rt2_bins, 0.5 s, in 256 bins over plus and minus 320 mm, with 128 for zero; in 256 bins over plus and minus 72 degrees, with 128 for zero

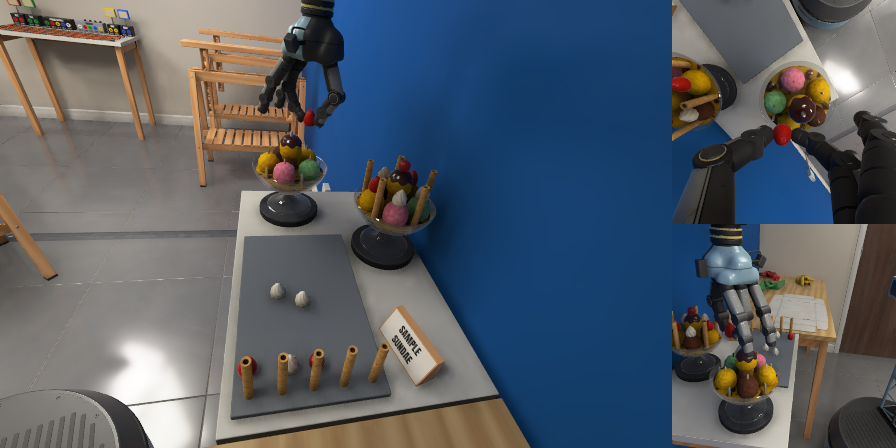R 789 198 258, -1 0 -100, -60 80 0, 21, tips 0 -26 176, 30 99 175, 0 19 178, -30 97 175. Camera 508 -415 462, 44 68 -59, 88 -46 12

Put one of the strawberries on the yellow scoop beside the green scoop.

0 132 138 117 128 127 127 244 128 128 128 128 128 128 128 128 128 128 128 128
